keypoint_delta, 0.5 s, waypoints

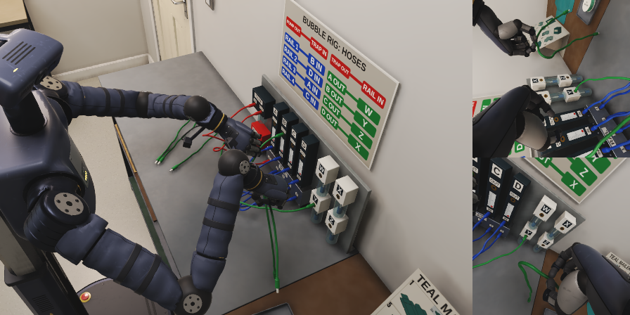R 92 878 698, 0 100 0, 96 0 27, 0, tips 17 37 107, 19 52 109, 7 45 63, -10 43 56, -22 42 51. L 58 871 904, 61 68 40, -55 0 84, 11, tips 15 -28 124, 15 -66 125, 6 -43 74, -10 -40 66, -21 -39 59. Base. Camera 1157, 0 71 71, 100 0 0

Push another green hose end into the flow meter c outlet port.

R458500489504499487498499514t501509495i502491495m500499501r500500500l501499501 L500500500502500496498500504t500500500i500500500m500499499r500500500l499500499 B500500500
